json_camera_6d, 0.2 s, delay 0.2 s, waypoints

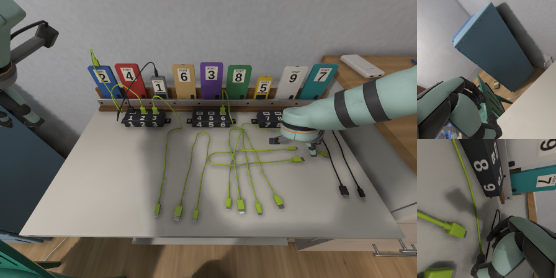R 331 30 525, 49 74 45, 50 -67 55, 15, tips 14 20 91, 14 59 91, 5 37 62. L -325 -19 299, 1 64 77, 100 0 -1, 15, tips 14 -20 90, 14 -59 92, 5 -37 62. Base. Head 0 33. Camera 432, 0 -63 -77
{"right": {"position": [0.331, 0.030, 0.525], "rotation": [-0.711, 0.042, 0.702, 0.502, -0.669, 0.548], "gripper": 0.015, "thumb": [0.014, 0.020, 0.091], "index": [0.014, 0.059, 0.091], "middle": [0.005, 0.037, 0.062]}, "left": {"position": [-0.325, -0.019, 0.299], "rotation": [0.003, -0.772, 0.636, 1.000, -0.002, -0.007], "gripper": 0.015, "thumb": [0.014, -0.020, 0.090], "index": [0.014, -0.059, 0.092], "middle": [0.005, -0.037, 0.062]}, "base": [0.000, 0.000, 0.000], "head": [-0.001, 0.575]}

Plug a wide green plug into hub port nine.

{"right": {"position": [0.331, 0.008, 0.497], "rotation": [-0.707, 0.035, 0.707, 0.512, -0.664, 0.545], "gripper": 0.016, "thumb": [0.014, 0.020, 0.091], "index": [0.014, 0.059, 0.091], "middle": [0.005, 0.037, 0.062]}, "left": {"position": [-0.326, -0.019, 0.299], "rotation": [0.003, -0.774, 0.633, 1.000, -0.001, -0.006], "gripper": 0.015, "thumb": [0.015, -0.021, 0.090], "index": [0.015, -0.059, 0.091], "middle": [0.005, -0.037, 0.061]}, "base": [0.000, -0.001, 0.000], "head": [-0.001, 0.575]}
